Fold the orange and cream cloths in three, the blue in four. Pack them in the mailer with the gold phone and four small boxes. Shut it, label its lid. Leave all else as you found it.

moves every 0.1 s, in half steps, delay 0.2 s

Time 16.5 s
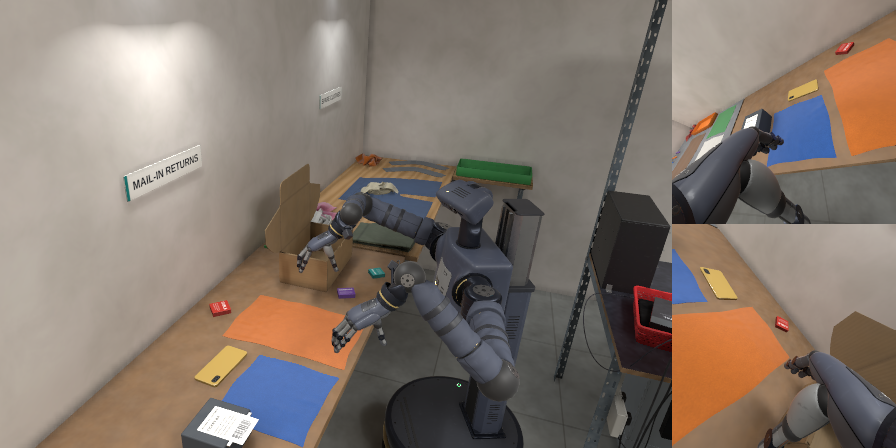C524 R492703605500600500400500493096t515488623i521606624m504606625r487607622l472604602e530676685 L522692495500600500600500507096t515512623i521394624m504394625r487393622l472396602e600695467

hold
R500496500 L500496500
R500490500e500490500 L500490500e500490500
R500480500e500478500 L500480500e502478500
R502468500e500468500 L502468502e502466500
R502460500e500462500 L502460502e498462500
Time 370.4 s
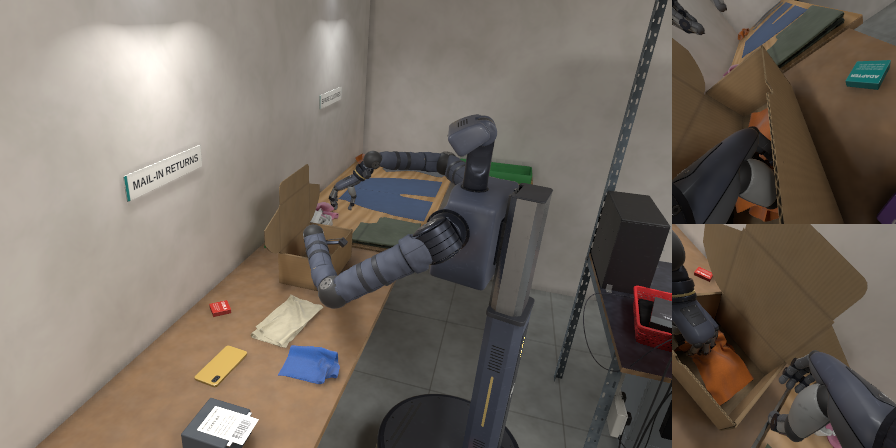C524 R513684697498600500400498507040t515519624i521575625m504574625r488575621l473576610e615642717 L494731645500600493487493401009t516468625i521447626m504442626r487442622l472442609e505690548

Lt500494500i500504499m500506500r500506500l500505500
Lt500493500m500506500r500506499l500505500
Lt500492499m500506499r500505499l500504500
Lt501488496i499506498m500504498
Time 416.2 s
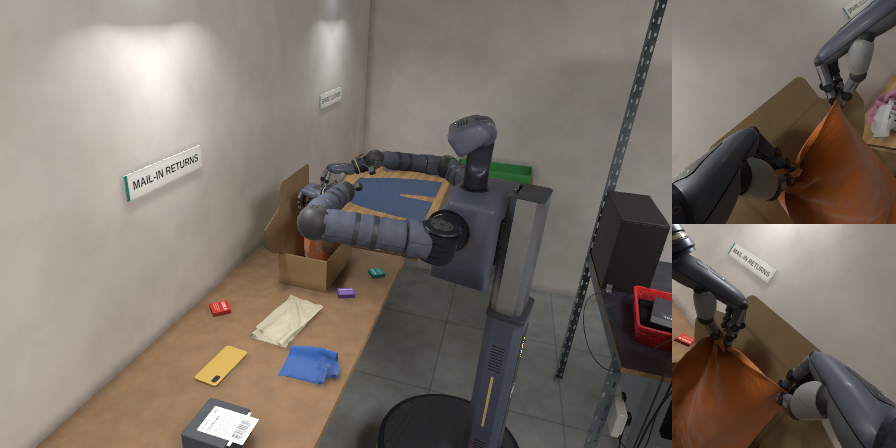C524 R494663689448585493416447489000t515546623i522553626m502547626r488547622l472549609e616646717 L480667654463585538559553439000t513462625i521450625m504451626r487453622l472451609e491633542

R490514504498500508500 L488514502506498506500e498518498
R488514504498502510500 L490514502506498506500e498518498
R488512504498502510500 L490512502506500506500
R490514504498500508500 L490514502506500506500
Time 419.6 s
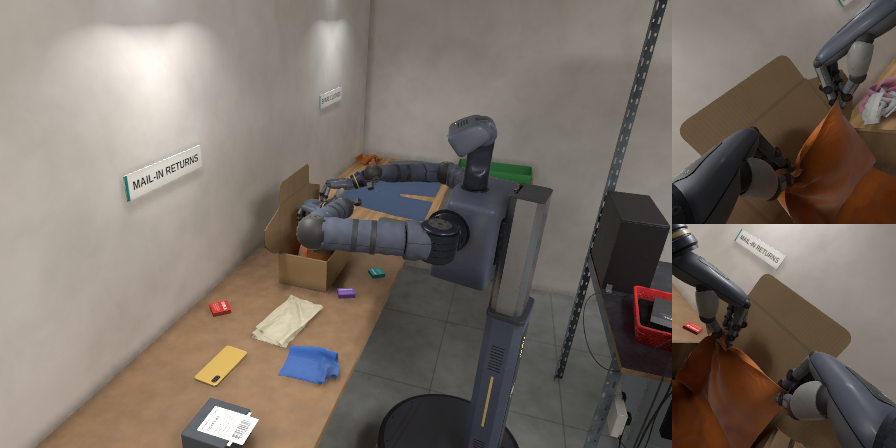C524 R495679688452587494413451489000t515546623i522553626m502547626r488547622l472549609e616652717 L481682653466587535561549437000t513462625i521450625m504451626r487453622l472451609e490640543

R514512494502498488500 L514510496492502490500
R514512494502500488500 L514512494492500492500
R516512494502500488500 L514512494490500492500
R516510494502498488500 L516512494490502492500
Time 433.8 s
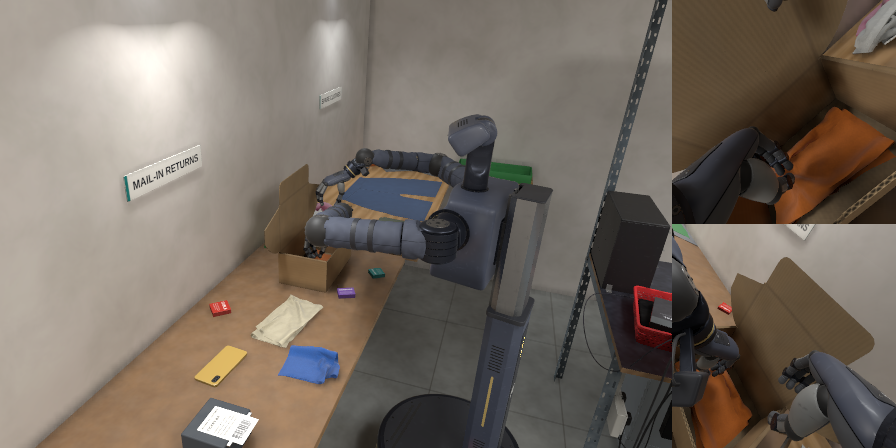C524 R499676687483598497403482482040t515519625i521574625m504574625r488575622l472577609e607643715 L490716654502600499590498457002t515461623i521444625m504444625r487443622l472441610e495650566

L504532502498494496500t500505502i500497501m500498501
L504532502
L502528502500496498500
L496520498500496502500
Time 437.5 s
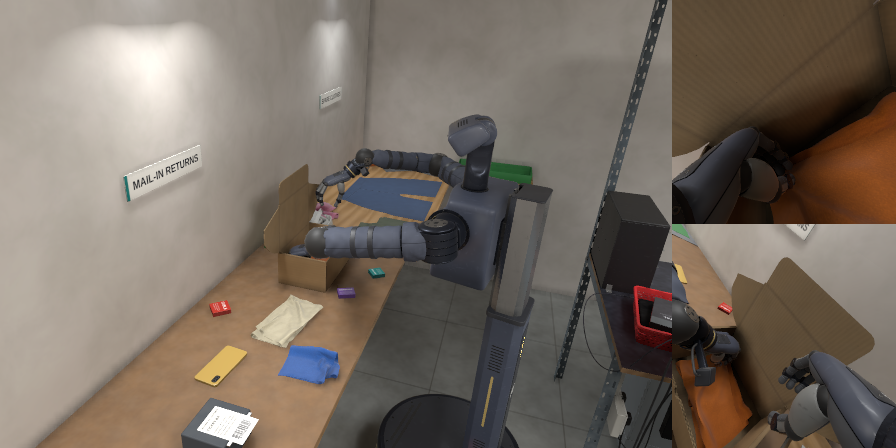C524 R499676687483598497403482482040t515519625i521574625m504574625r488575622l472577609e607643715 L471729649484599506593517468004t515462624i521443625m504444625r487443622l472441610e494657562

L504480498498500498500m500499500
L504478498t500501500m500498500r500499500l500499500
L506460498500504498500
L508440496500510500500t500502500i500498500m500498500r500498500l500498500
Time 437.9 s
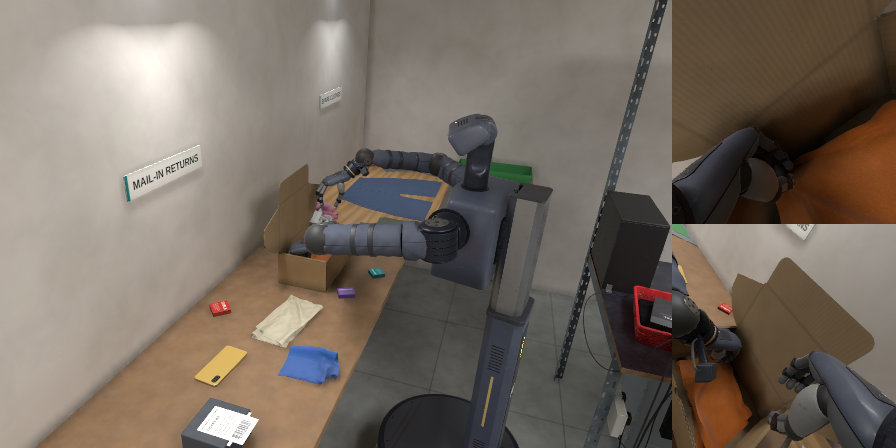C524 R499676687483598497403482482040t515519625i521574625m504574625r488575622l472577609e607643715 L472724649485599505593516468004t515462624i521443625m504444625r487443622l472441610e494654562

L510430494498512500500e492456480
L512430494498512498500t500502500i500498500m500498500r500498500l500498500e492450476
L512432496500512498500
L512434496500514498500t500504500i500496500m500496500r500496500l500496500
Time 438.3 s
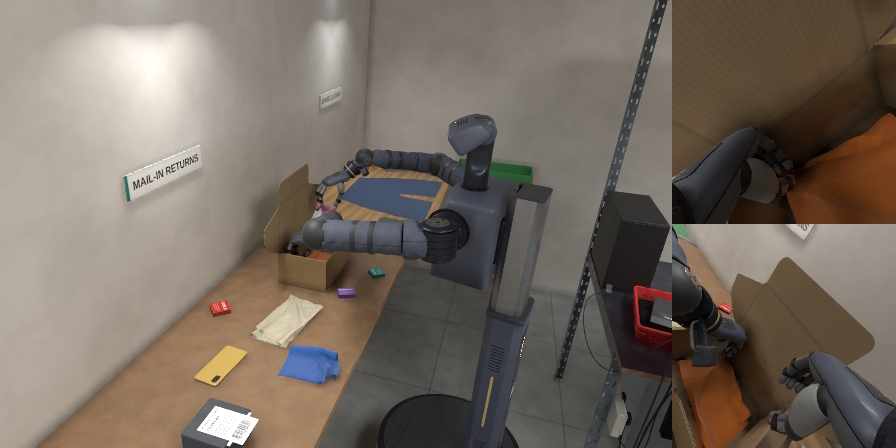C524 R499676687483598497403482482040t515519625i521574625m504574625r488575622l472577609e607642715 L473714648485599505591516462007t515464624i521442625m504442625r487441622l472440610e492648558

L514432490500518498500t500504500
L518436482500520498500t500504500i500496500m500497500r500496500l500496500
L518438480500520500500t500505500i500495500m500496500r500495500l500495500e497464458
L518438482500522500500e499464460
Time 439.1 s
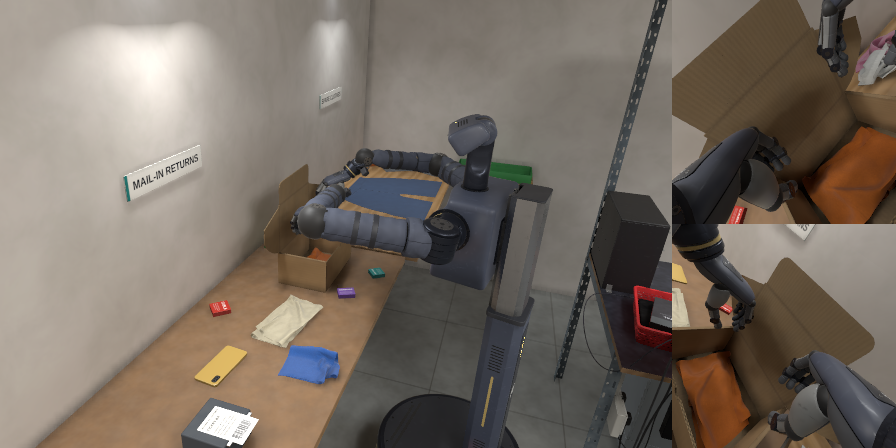C524 R499676687483598497403482482040t515519625i521574625m504574625r488575622l472577609e607643715 L481684642488599509577515438026t515473624i521433625m504433625r487432622l472430610e491630542

L500500500
hold
R498500494t500501500 L498500494
R489502466500502498500 L491500468500502498500
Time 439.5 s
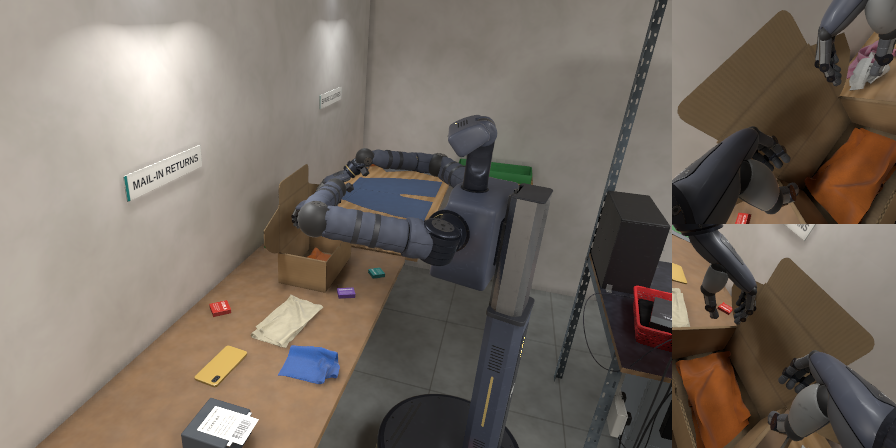C524 R499676687483598497403482482040t515519625i521574625m504574625r488575622l472577609e607643715 L481681641489599509575514435030t515475624i521431625m504431625r487430622l472428610e491630541

R481504434502504494500i500499500m500499500r500499500l500499500e458488485 L481500438498504496500
R476506416502504494500e452482481 L474502423498504496500
R474506415502504494500t500502500r500498500 L474502421498504496500
R476506418500504494500t500501500i500499500m500499500r500499500 L476502424496504496500
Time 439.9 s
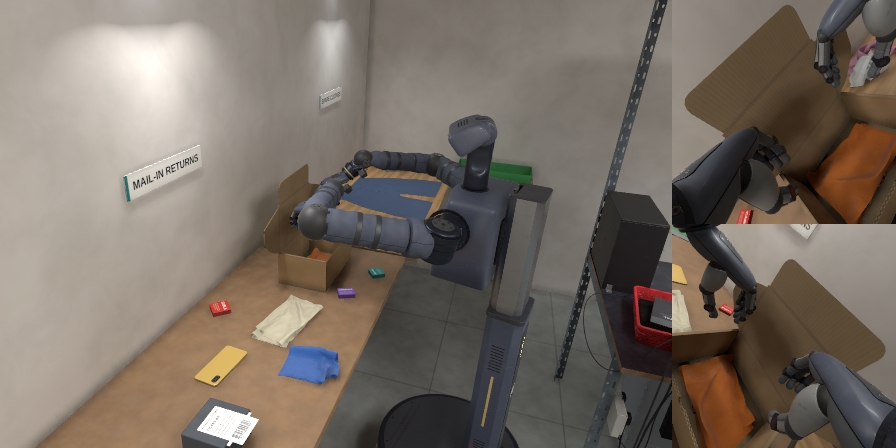C524 R497677680484599497403484483039t515520625i521574625m504574625r488575622l472577609e602642713 L480681635490599508574513434030t515475624i521431625m504431625r487430622l472428610e491630534

R478506420500504496500t500501500r500499500l500499500 L479500428496504498500t500501500m500499500
R478508420502504496500i500499500m500499500 L479502426496504498500
R476506418502504494500t500501500r500499500l500498500 L476502422498504496500e526504425
R474504419500504494500t500506499i500498500m500499500e441490457 L476502422498504496500
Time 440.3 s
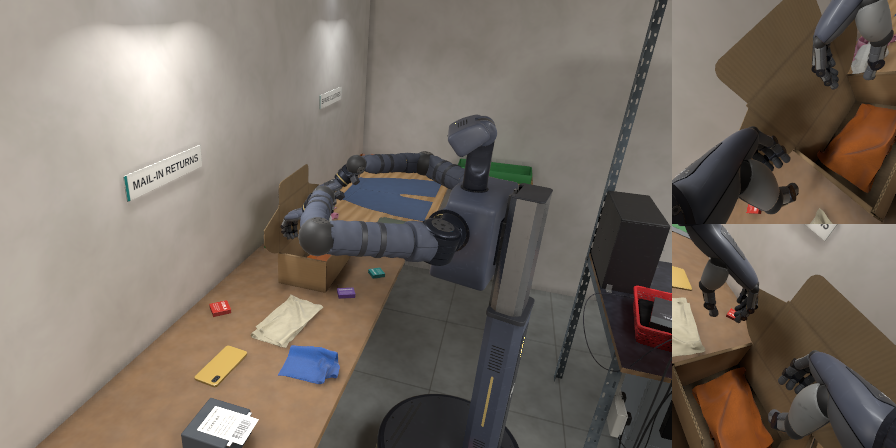C524 R491678660489599498402489486037t515521625i521573625m504573625r488573622l472575609e587640705 L474682616493600506572510431030t515476624i521431625m504430625r487430622l472428610e495633513

R476506420500504496500t500501500i500501500r500499500e447488457 L476502424496504496500i500499500
R476506420502504496500t500505499i500498500m500499500r500499500 L479500426496504496500
R476506420502504494500t500499500i499500500r500499500l501499500 L479502426496504496500
R476506420500504494500t500504500i500497500m500499500r500499500 L476500424498504498500
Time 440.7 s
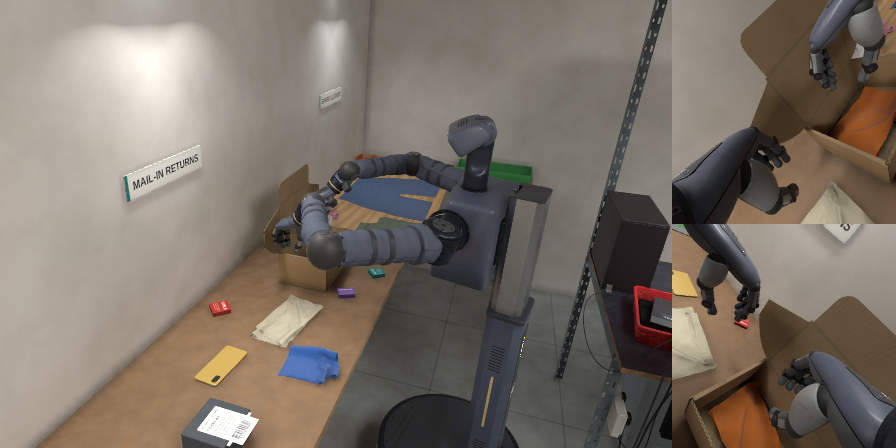C524 R486680642493600499401493489033t515524624i521572625m504572625r488572622l472574609e575638695 L469682600496600504570506429031t515476624i521430625m504430625r487430622l472428610e502634498

R476508420500504496500t500498500i500499500 L475504427498504498500
R475512427500502496500e455494439 L475508437496502496500
R473518437500502496500e459496439 L475514448496502496500
R471520443500504496500e463506441 L475518454496502496500e516504482
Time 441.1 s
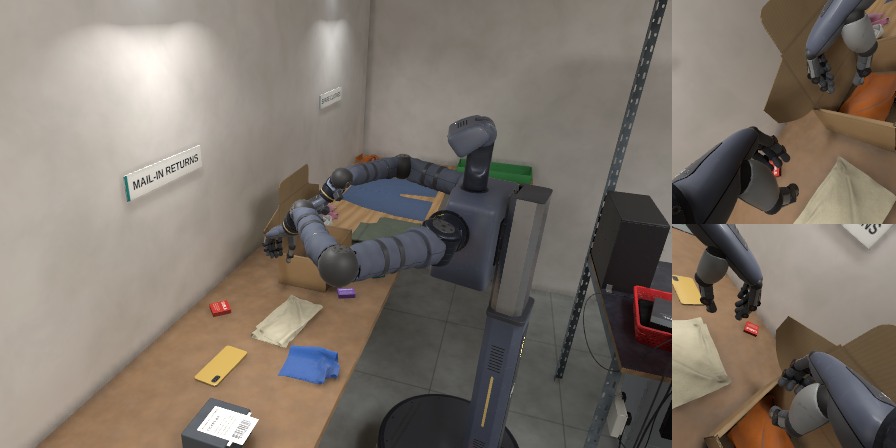C524 R481681627497600500400497492029t515526624i521570625m504571625r488571621l473573609e566637686 L464682585497600503568504427032t515476624i521430625m504430625r487430622l472428610e508637489

R471520441500504496500 L475518454496502496500e516500482
R473518439500504496500 L473516455496502498500
R473520439500504496500 L475516452496502498500
R471520441 L475516452496502496500
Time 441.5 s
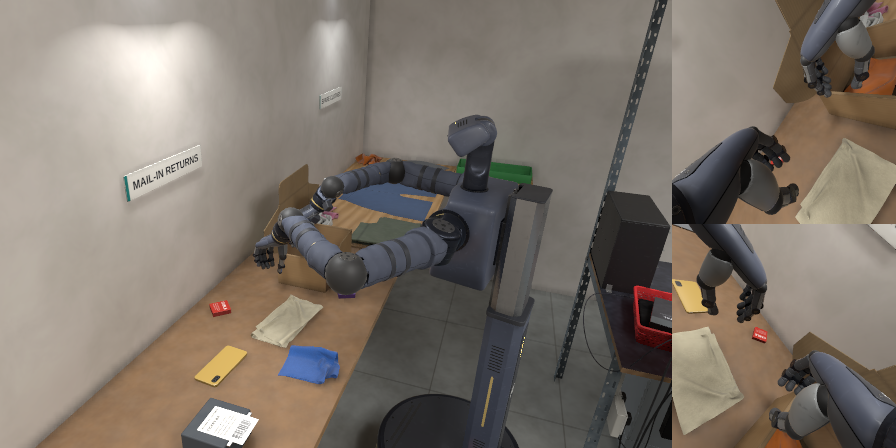C524 R475685614500600500400500494032t515523624i521570625m504571625r488571621l473573609e557638672 L459686575500600500567500426032t515476624i521430625m504430625r487430622l472428610e511638485

R475518444500502498500 L475516458
R485512466502502498500 L485510474498502498500
R496504488
hold
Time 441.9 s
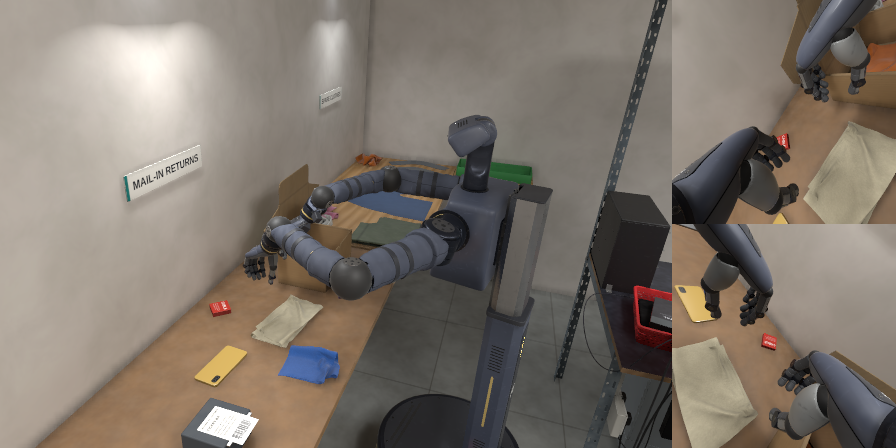C524 R469690599504600500400504497032t515523624i521570625m504571625r488571621l473573609e551641655 L453690564503600498566497425032t515476624i521430625m504430625r487430622l472428610e514640482

L502498504
hold
hold
R500504500 L500504500
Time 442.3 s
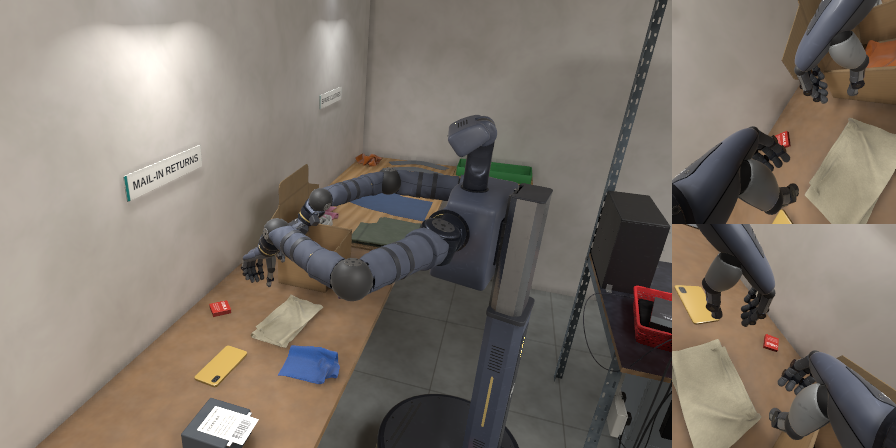C524 R469690599504600501400504497032t515523624i521570625m504571625r488571621l473573609e551641655 L453690563503600497565496424032t515476624i521430625m504430625r487430622l472428610e514640482

R500516502e500512500 L500516500e500514500
R500532502e500528500 L502532502e500532500
R500544500e500542500 L500546500e500542500
R500550498e500546500 L500552500e500542500
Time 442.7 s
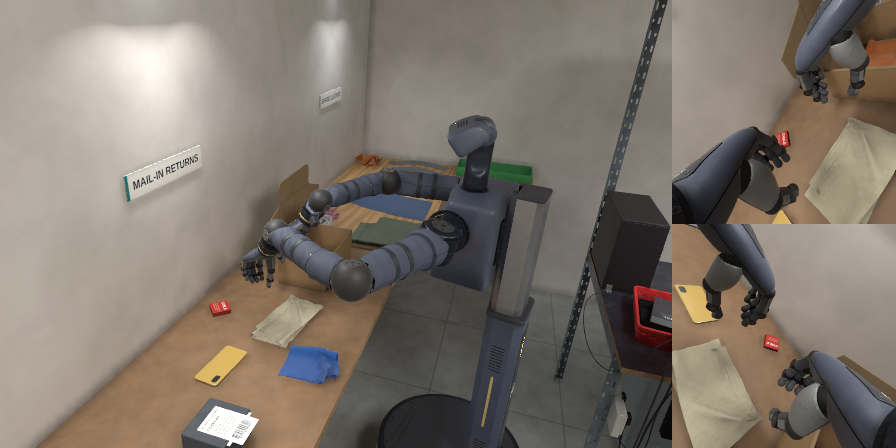C524 R469693599504600501400504497032t515523624i521570625m504571625r488571621l473573609e551644655 L453692563503600497565496424032t515476624i521430625m504430625r487430622l472428610e514643482

R500544498e500542500 L500544500e500540500
R500538500e500538500 L500536500e500538500
R500534502e500536500 L500534500e500536500
R502534502e500534502 L502534500e500536500
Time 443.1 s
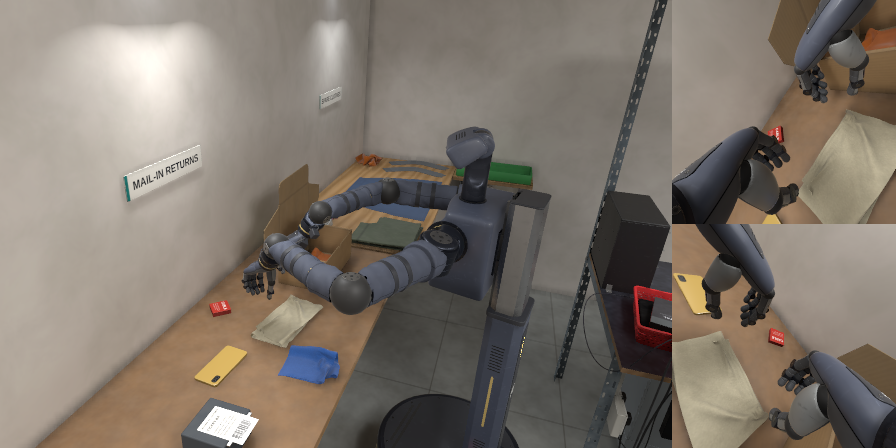C524 R469702599504600501400504497032t515523624i521570625m504571625r488571621l473573609e551651655 L453702563503600497565496424032t515476624i521430625m504430625r487430622l472428610e514650482

R500530500e500532502 L500530500e502536500
R500518500e500526500 L500518500e500530500
Re502512502
hold
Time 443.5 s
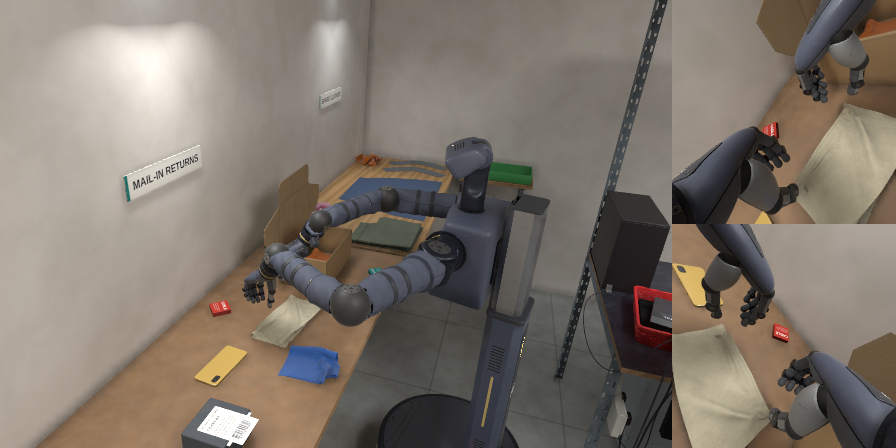C524 R469709599504600501400504497032t515523624i521570625m504571625r488571621l473573609e551659655 L453709563503600497565496424032t515476624i521430625m504430625r487430622l472428610e514658482

hold
hold
hold
R494520498500502500500 L494520504
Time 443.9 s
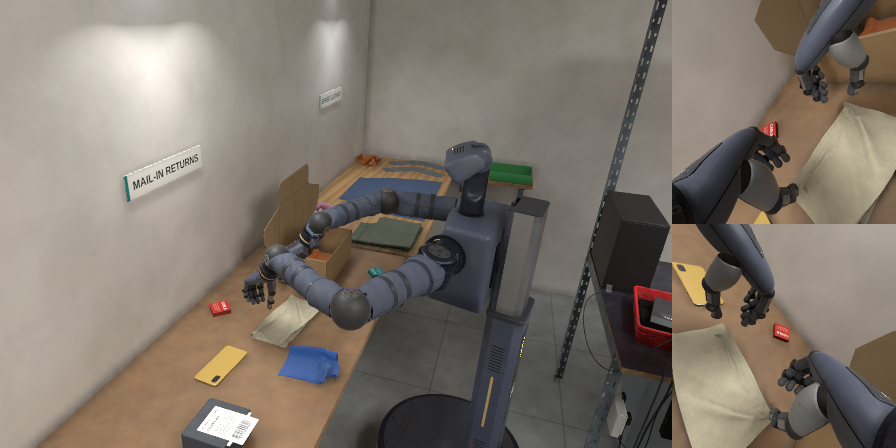C524 R469710599503600501400503497032t515523624i521570625m504571625r488571621l473573609e551660655 L453709563503600497565496424032t515476624i521430625m504430625r487430622l472428610e514660482

R488536496498504500500 L488538508500502502500
R484544494498506500500 L484544508500504502500
R482544496500506500500 L482544506500504500500
R484542494500506500500 L484542508500504500500
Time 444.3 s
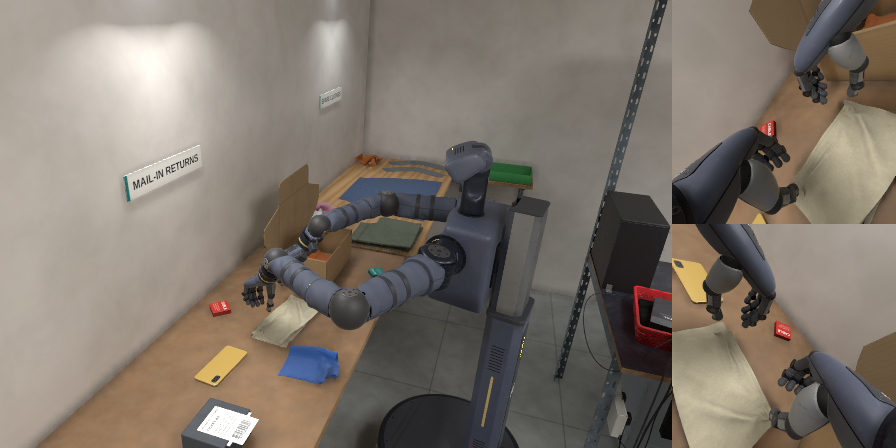C524 R467714599504600500400504498032t515523624i521570625m504571625r488571621l473573609e551663653 L452714564502600497565496424032t515476624i521430625m504430625r487430622l472428610e513660483

R486542496 L486542506500504502500
R492538496500502500500 L492540504
R498536500e502530494 L498536502
R500536500e502532496 L500534500e494502504
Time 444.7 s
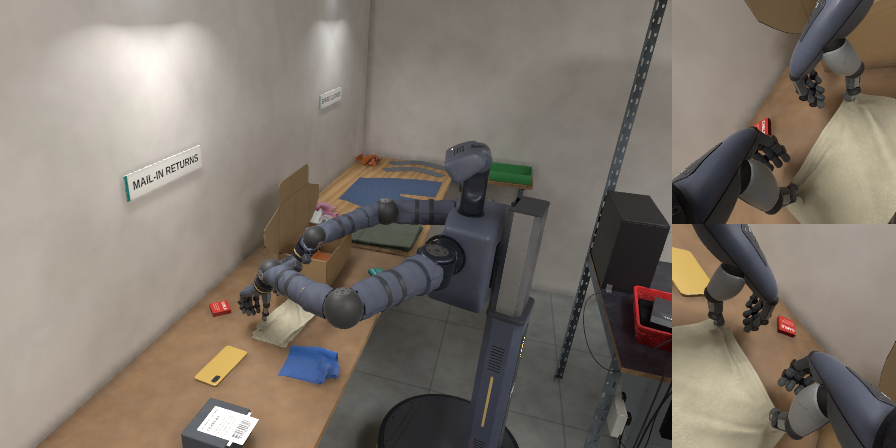C524 R464724598504600500400504502032t515523624i521570625m504571625r488571621l473573609e550669647 L448724566502600497562497422032t515476624i521430625m504430625r487430622l472428610e510662486

R500534500 L500532500
R500518500 L500518502
L502508500
hold
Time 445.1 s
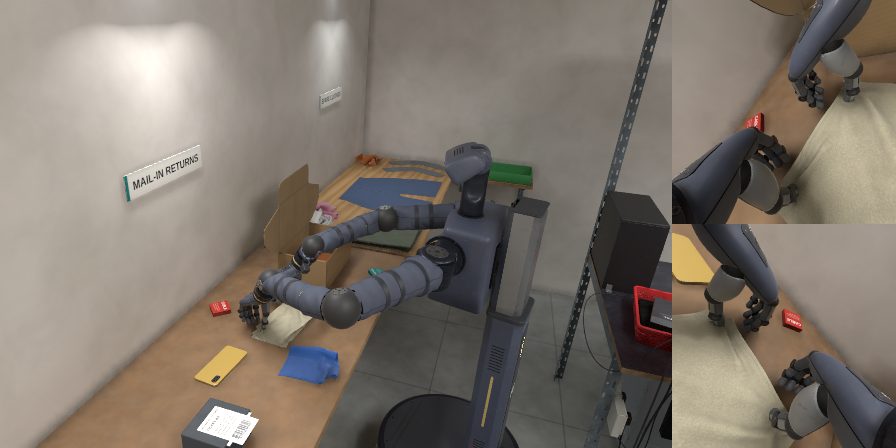C524 R463731597504600500400504502032t515523624i521570625m504571625r488571621l473573609e550674646 L447731566502600497562497422032t515476624i521430625m504430625r487430622l472428610e509663487

R502500500
hold
hold
R500502500 L500502500
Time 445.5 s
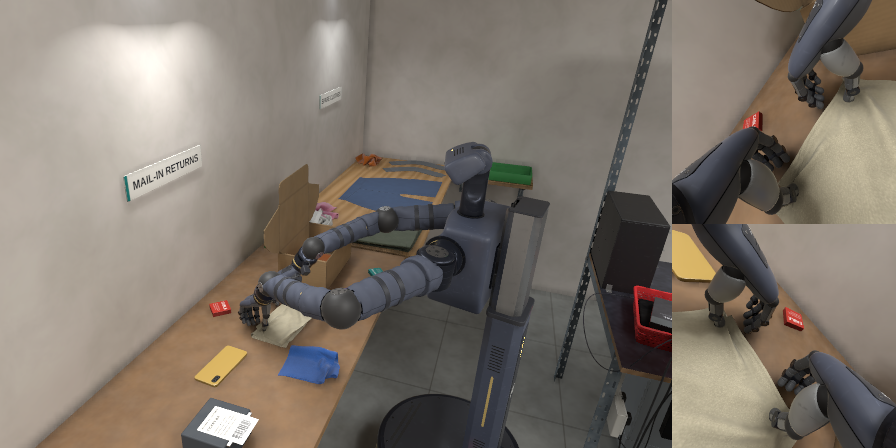C524 R463732598504600500400504503032t515523624i521570625m504571625r488571621l473573609e550674646 L448732566502600497562497422032t515476624i521430625m504430625r487430622l472428610e509663487

R500506500 L500506500
R500508500 L502508500
R500506500 L502508500
R502506500 L500506500
R502508500 L500506500
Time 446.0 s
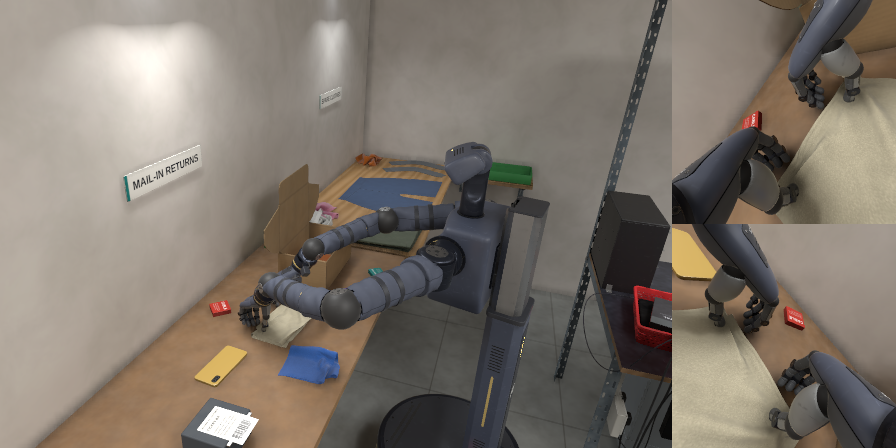C524 R463733598504600500400504503032t515523624i521570625m504571625r488571621l473573609e550675646 L448733566501600497562497422031t515476624i521430625m504430625r487430622l472428610e509663487

hold
R500508500t500500501 Lt501501500
L500508500500500498500i501500500
hold
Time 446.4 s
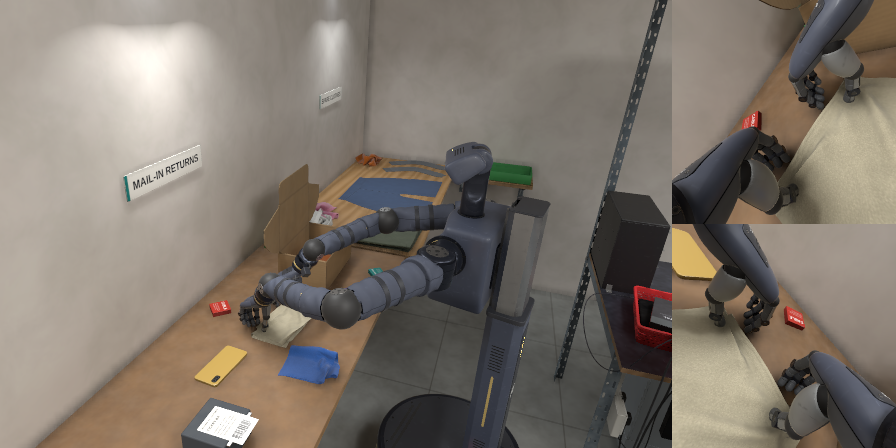C524 R463733598503600500400503502032t515523624i521570625m504571625r488571621l473573609e550675646 L448733566501600497562497422032t515476624i521430625m504430625r487430622l472428610e509663487

hold
hold
R500510502500502502500 L502508498502500502500
R500510502500502506500t501499500 L502510498506500504500
R502510502500500506500 L502510498506500504500
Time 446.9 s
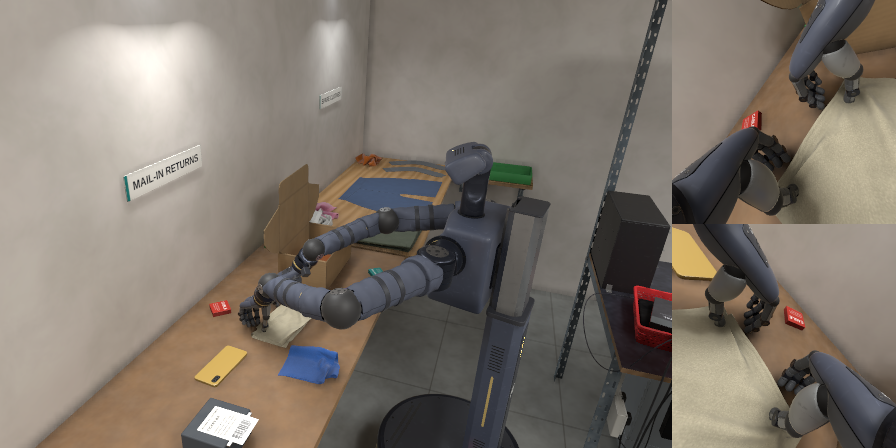C524 R464733598503600500400503503031t515524625i521570625m504571625r488571621l473573609e550675646 L448733566501600498562497422032t515477624i521430625m504430625r487430622l472428610e509663487

R500510502500500504500 Lt502501501
hold
Rt501498500 Li499500500
L500512498t503501501
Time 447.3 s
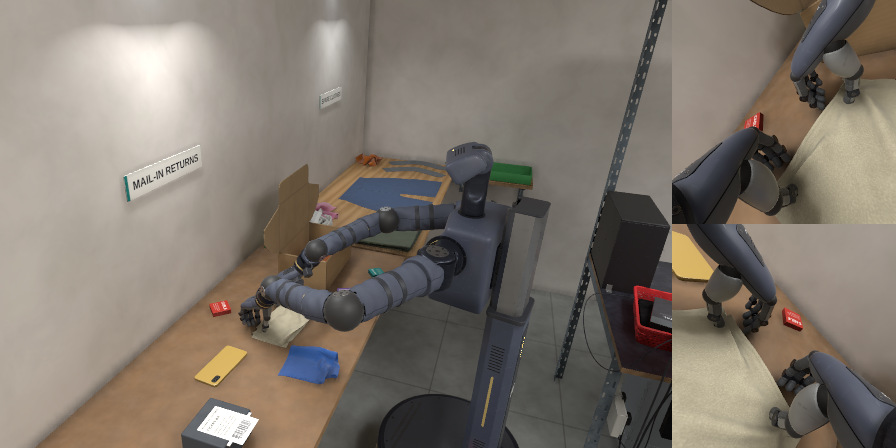C524 R464733598500600499400500503031t515524624i521570625m504571625r488571621l473573609e551676648 L448733566499600501562501422032t514476624i522430625m504430625r487430622l472428610e510664486

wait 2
Rt500502501i500496500m500496500r500496500l500496500 Lt502496500i500504500m500504500r500505500l500504500
R502510500t500503500m500495500r500495500l500495500 L502512496t501495500m500505500r500506500l500505500
R504510500t500504500i500495500m500495500r500495500 Lt501495500i500505500r500506500l501505500
R504512502t501504500i500495500m500495500r500495500l500495500 L502512496t501495500i500505500m500505500r500506499l501506500
R504510502i500495500m500495500r500495500l500495500 L504512494t501495500i500505500m500505500r500506500l500506500
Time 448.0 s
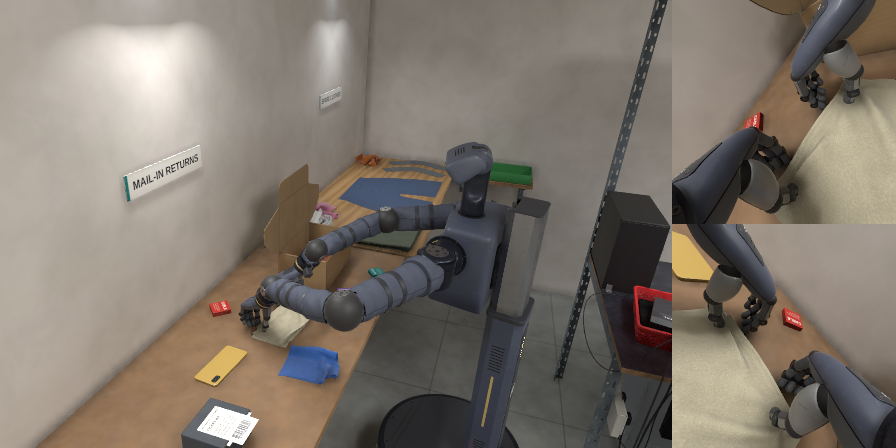C524 R464733597500600500400500503026t514526624i521567625m504567625r488567622l473569609e551676648 L448733565499600501562501422025t514474624i521433625m504434625r487435622l472432610e510664486

R504510502t501503501i500495500m500495500r500495500l500495500 L504512494t501495500i500505500m500505500r500506500l500506500
R504510502t500502501i500495500m500495500r500495500l500495500 L502512494t501496500i500505500m500505500r500505500l500506499
R504510502t500503500i500495500m500495500r500495500l500495500 L502510494t501495500i500505500m500505500r500506500l500506500
R504512500t500504500i500495500m500495500r500495500l500495500 L502510494t501495500i500505500m500505500r500506500l500506500
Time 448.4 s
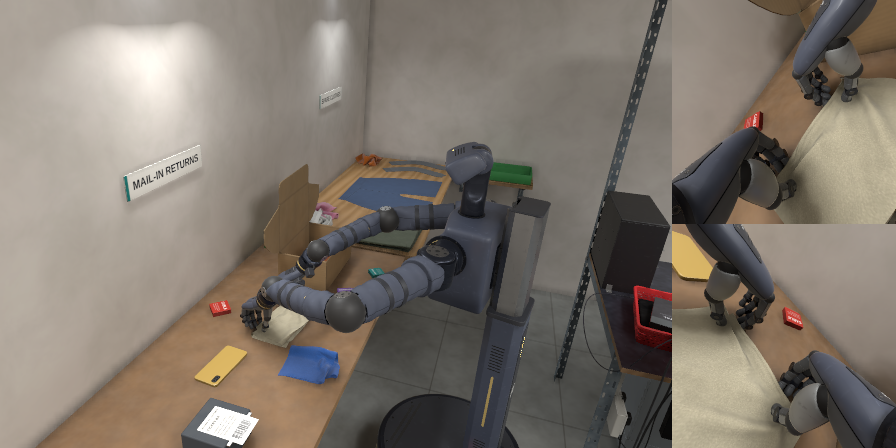C524 R465733598500600499400500503017t515530624i521562625m504562625r488562622l473564609e551676650 L449733565499600501562501422016t514469624i521438625m504439625r487441622l472438610e511664485

R504510502t500504500i500494500m500495500r500495500l500495500 L502510494t501495500i500506500m500505500r500506500l500505500
R506510502i500493500m500495500r500495500l500495500 L504512494t501495500i500507500m500505500r501506500l500506500
R506510502t500504500i500492499m500494499r500495500l500495500 L504512494t501495500i500508499m500505500r501506500l500506500
R506512502t500504500m500494500r500495500l500495500 L504514494t501499500i500510498m500506500
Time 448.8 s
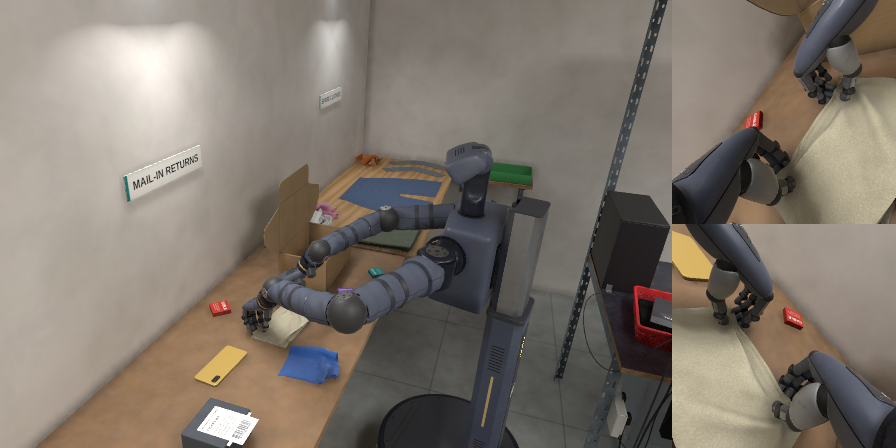C524 R466733597499600499400499503007t515535624i521558626m504556626r488555622l472557609e551676651 L450733564499600501562502422006t514465625i521442627m504445626r487448622l472446609e512664484

Rt500505500i500497498m500494499r500495500l500495500 L502514494i500505498m500507499
R502510502t499505500m500494500r500495500l500495500 Lt501492498i499508497m501504498
Rt499506500 Lt502479493i499514495m501506496
R500512504t500507497i499492498m500497498 Lt503468487i498518492m501508495
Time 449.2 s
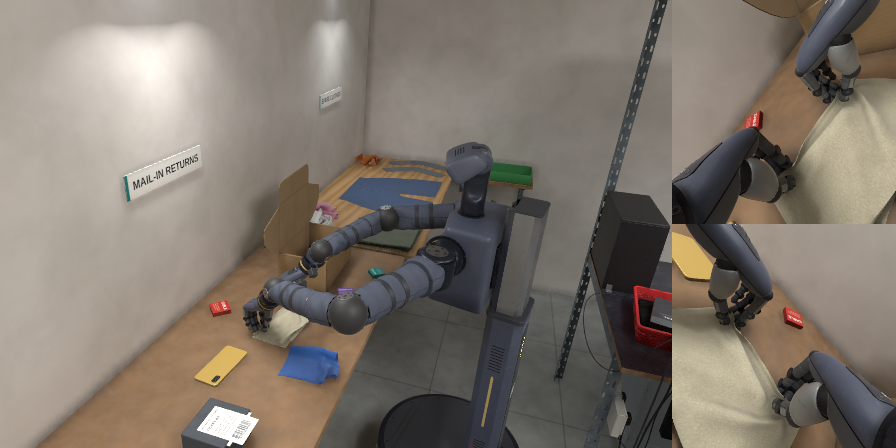C524 R467733597499600499400499503001t516537625i522555626m504551626r488549622l472551609e551676652 L450732564498600502562502422003t515465625i521446627m503449627r488453622l472451610e513664483

Rt501520492i498485496m501493496 Lt504465484i498520491m501510495
Rt503530485i498479492m501489494 Lt503465484i496520491
Rt503532485i498479491
Rm502489494 Lm500510495
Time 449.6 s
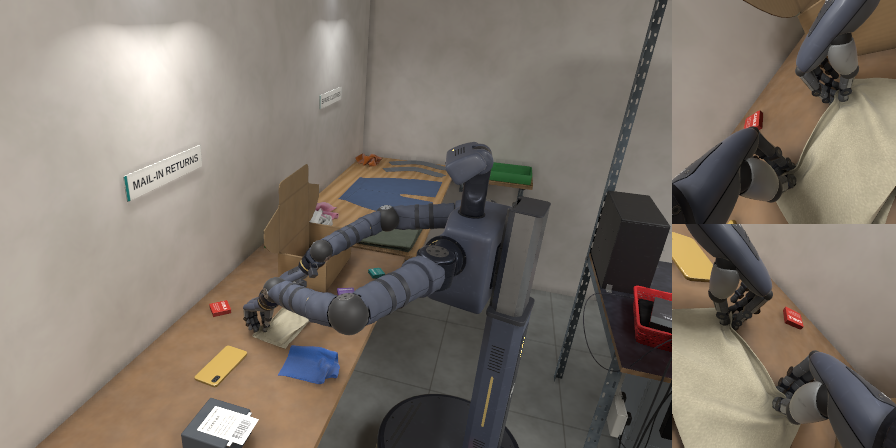C524 R467733597499600499400499503000t516539624i521554626m504550626r488547622l472549609e551676652 L450732563499600502562502422000t516463625i523448626m505449626r488453622l472451610e513664483

Lt503467484
Ri498478491
hold
hold
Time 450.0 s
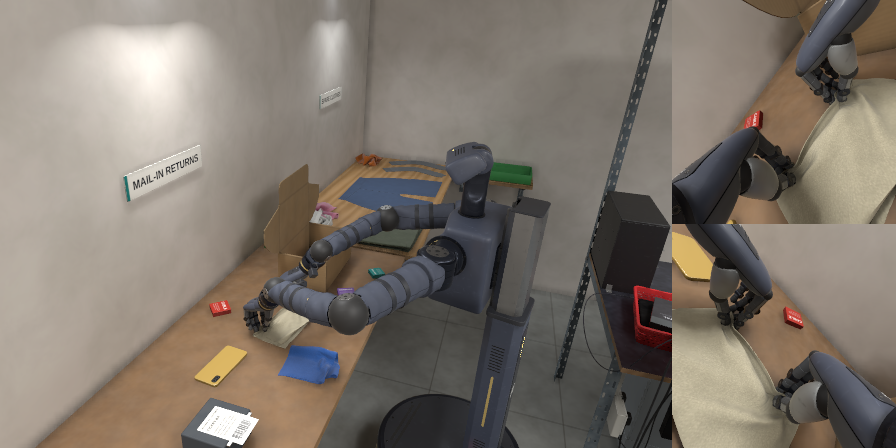C524 R468733597499600499400499503000t517540624i521554627m507549626r488547622l472549609e551676652 L450732563499600502562502422000t516462625i523447627m505449626r488453622l472451610e513664483

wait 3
R498506500 L500508496
R498500498502500500500e502508498 L500504496
R500496498e502510500 L500500498
R502490500502500500500i496480491e502504502 L500494498
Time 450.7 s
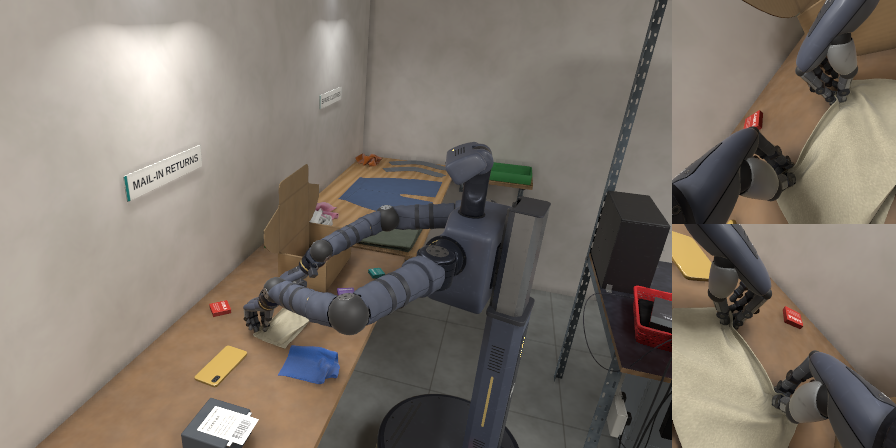C524 R467732598499600500400499503000t518540625i523553626m508549626r488547622l472549609e551676652 L450732563499600501562502422000t516462625i523447627m504449626r488453622l472451610e513664483

R502484500e500502500 L502486496
R504480498e500494502 L504480496500502500500
R506480496 L506478496
R508478498 L508478498
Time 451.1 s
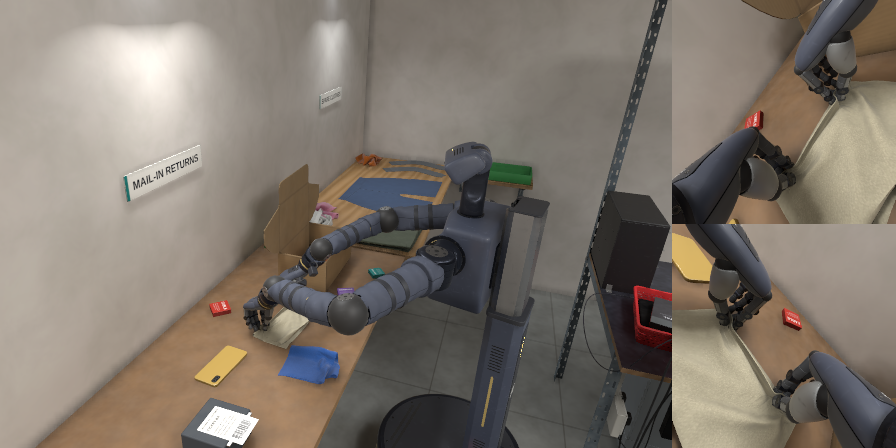C524 R467730597499600501400499503000t518541624i523553626m508549626r488547622l472549609e552677652 L451731563499600501562501422000t516462625i523447627m504449626r488453622l472451610e513663482

R508478498 L506478498
R506478498 L506478498
R506480498 L506480496
R506480498 L506482496
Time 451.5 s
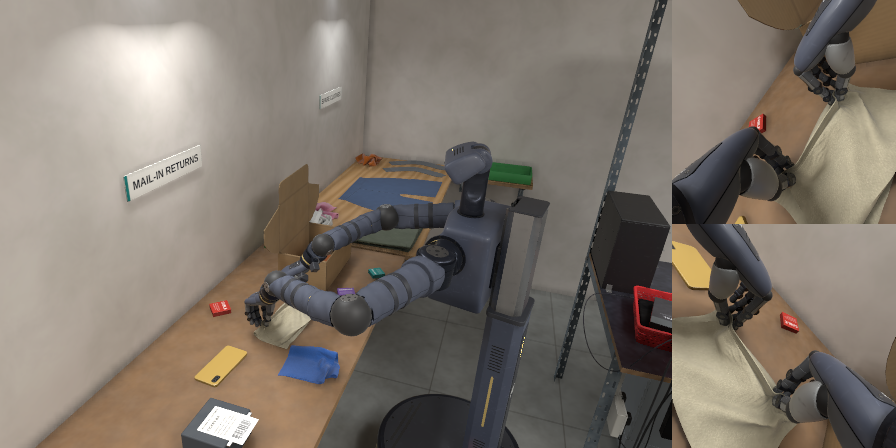C524 R469725596499600501400499503000t518541624i523553626m508549626r488547622l472549609e551674653 L452725562499600501562501421000t516462625i523447627m504449626r488453622l472451610e515663480

L504488498
hold
R500500502
hold
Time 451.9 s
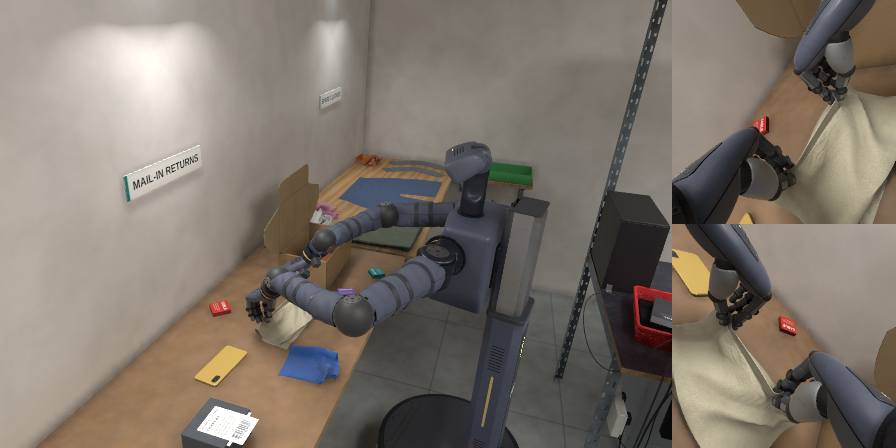C524 R470722596499600501400499503000t518541624i523553626m508549626r488547622l472549609e551673653 L453722561499600501562501421000t516462625i523447627m504449626r488453622l472451610e516662480

hold
hold
R498508502 L498506502
R496516502 L496512504
R494520502500502500500 L494516506
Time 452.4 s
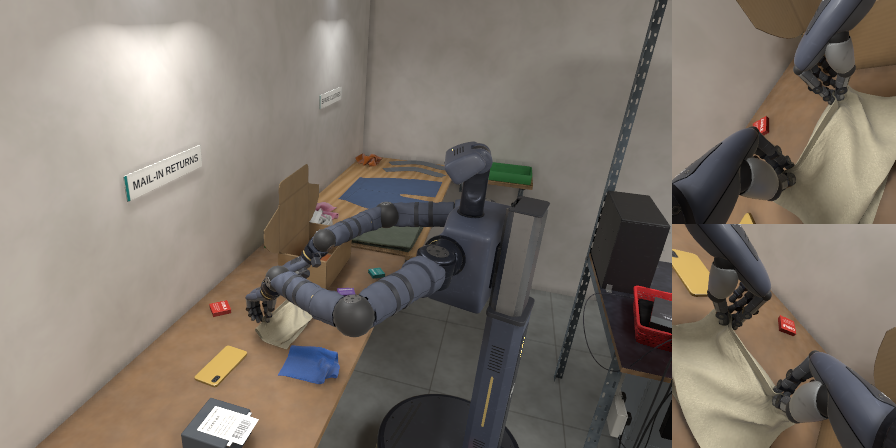C524 R470722596499600501400499503000t518541624i523553626m508549626r488547622l472549609e551673654 L453722561499600501562501421000t516462625i523447627m504449626r488453622l472451610e516662480

R494518502500504500500 L494516504
R494518502 L496516504500498500500
R494518500500502500500 L496514504
R494518502500502500500 L496514504
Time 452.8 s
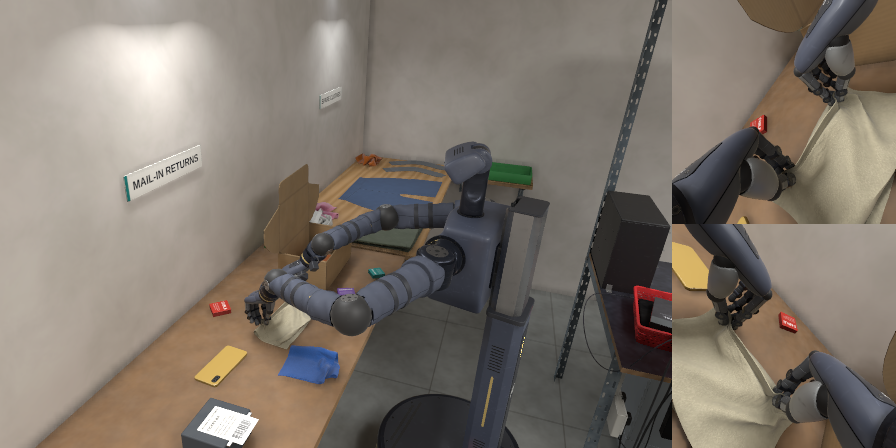C524 R468726597499600501400499505000t518541624i523553626m508549626r488547622l472549609e551675652 L452726562500600501562501421000t516462625i523447627m504449626r488453622l472451610e515663481

R496516502498502500500 L496514504
R496510502 L498510504
R498504500500502500500
hold
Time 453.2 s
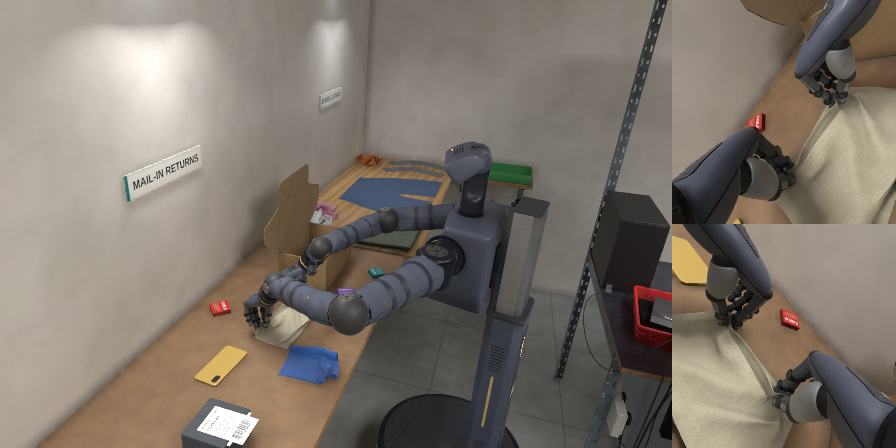C524 R467730597500600500400500506000t518541624i523553626m508549626r488547622l472549609e551677651 L451729563500600501562501422000t516462625i523447627m504449626r488453622l472451610e513663482

hold
hold
hold
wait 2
Rr500501500l500501500
